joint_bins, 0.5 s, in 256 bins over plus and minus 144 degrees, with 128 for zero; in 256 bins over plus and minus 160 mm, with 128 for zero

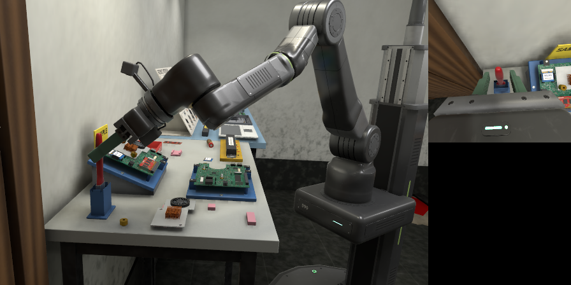R joints -11 49 62 -54 42 77, 829 -16 129, 64 -43 -64, -55 -83 0, 45. Torso joints 301. Camera 988 629 309, -53 -82 -24, -84 53 4

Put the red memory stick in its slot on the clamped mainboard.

131 118 138 138 128 119 104 128
